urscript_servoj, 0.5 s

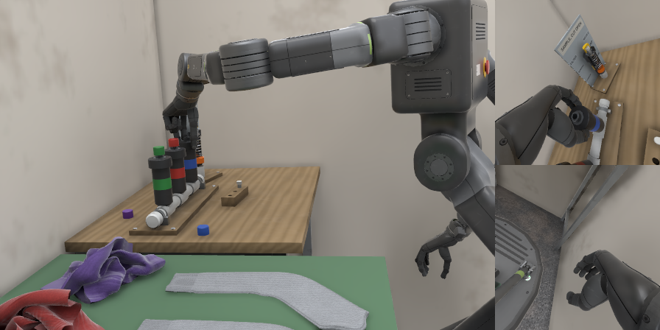R joints -41 14 -6 74 32 6 -17, 59 -280 477, 0 0 -100, 100 0 0, 40, tips 15 20 124, 21 74 126, 4 75 125, -12 75 122, -28 77 109. L joints 83 43 -84 81 75 -54 14, 601 198 955, 0 1 -100, -89 45 1, 47, tips 16 -15 124, 24 -76 125, 6 -77 125, -10 -40 58, -21 -39 53. Torso joints 310. Base. Camera -281 1353 1180, 51 -84 -20, -86 -51 -6
servoj([-0.7130, 0.2399, -0.1038, 1.2973, 0.5616, 0.1117, -0.3050]) # right
rq_move(150) # right
set_thumb([0.015, 0.020, 0.124]) # right
set_index([0.021, 0.074, 0.126]) # right
set_middle([0.004, 0.075, 0.125]) # right
set_ring([-0.012, 0.075, 0.122]) # right
set_little([-0.028, 0.077, 0.109]) # right
servoj([1.4502, 0.7481, -1.4663, 1.4210, 1.3155, -0.9345, 0.2487]) # left
rq_move(131) # left
set_thumb([0.016, -0.015, 0.124]) # left
set_index([0.024, -0.076, 0.125]) # left
set_middle([0.006, -0.077, 0.125]) # left
set_ring([-0.010, -0.040, 0.058]) # left
set_little([-0.021, -0.039, 0.053]) # left
set_torso([0.310])
set_base([0.000, 0.000, 0.0000])

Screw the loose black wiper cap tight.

rq_move(149) # right
set_index([0.021, 0.075, 0.126]) # right
servoj([1.4017, 0.5602, -1.2767, 0.9139, 1.8771, -1.2791, -1.0645]) # left
rq_move(171) # left
set_thumb([0.015, -0.037, 0.120]) # left
set_index([0.022, -0.066, 0.123]) # left
set_middle([0.006, -0.065, 0.122]) # left
set_ring([-0.011, -0.042, 0.057]) # left
set_little([-0.021, -0.040, 0.052]) # left
set_base([0.000, 0.000, 0.0001])
